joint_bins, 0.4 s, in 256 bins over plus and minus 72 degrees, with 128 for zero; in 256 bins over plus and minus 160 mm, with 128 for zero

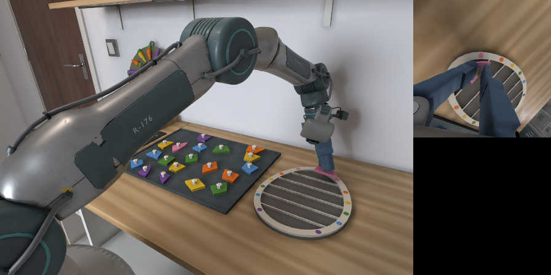R joints -31 63 53 -20 69 -121, 693 299 59, 11 -31 -94, -35 -90 26, 11. Torso joints 150. Base. Camera 226 -283 496, 19 88 -43, 97 -24 -7

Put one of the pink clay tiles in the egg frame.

128 128 128 128 128 128 23 128 128 128 128
